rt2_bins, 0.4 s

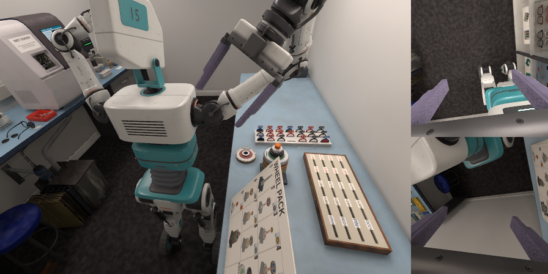R -164 -307 477, -19 60 -77, -50 -74 -45, 128. L 335 163 433, 0 0 -100, 0 -100 0, 128. Base. Camera -566 -377 700, 75 22 -62, 20 -97 -11

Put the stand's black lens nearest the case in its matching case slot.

0 106 59 93 79 142 149 0 128 128 128 128 128 128 0 128 128 128
